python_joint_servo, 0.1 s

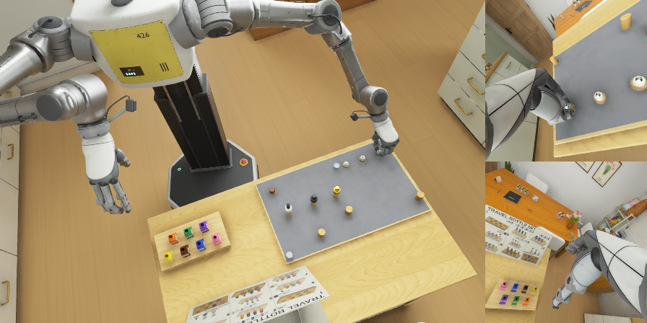R joints 99 42 -65 104 -109 94 -99, 562 11 548, 0 0 -100, 100 0 0, 104, tips 9 -10 133, 25 112 135, 7 113 135, -11 113 131. L joints -30 66 -19 65 -10 7 94, 251 784 32, 0 0 -100, -89 -46 0, 2, tips 16 -38 134, 17 -66 136, 7 -47 80, -11 -44 71. Torso joints 875. Base. Camera 951 365 1253, -51 -9 -86, 5 99 -13
right.servo_j([1.732, 0.733, -1.135, 1.811, -1.901, 1.635, -1.727])
right.gripper.move(0.104)
right.move_thumb(0.009, -0.010, 0.133)
right.move_index(0.025, 0.112, 0.135)
right.move_middle(0.007, 0.113, 0.135)
right.move_ring(-0.011, 0.113, 0.131)
left.servo_j([-0.522, 1.149, -0.335, 1.126, -0.183, 0.116, 1.632])
left.gripper.move(0.002)
left.move_thumb(0.016, -0.038, 0.134)
left.move_index(0.017, -0.066, 0.136)
left.move_middle(0.007, -0.047, 0.080)
left.move_ring(-0.011, -0.044, 0.071)
torso.move(0.875)
base.move(0.000, 0.000, 0.000)

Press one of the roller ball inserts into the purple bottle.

left.servo_j([-0.523, 1.151, -0.334, 1.128, -0.183, 0.115, 1.633])
left.gripper.move(0.000)
left.move_thumb(0.017, -0.047, 0.132)
left.move_index(0.019, -0.057, 0.134)
left.move_middle(0.007, -0.047, 0.078)
left.move_ring(-0.011, -0.044, 0.068)
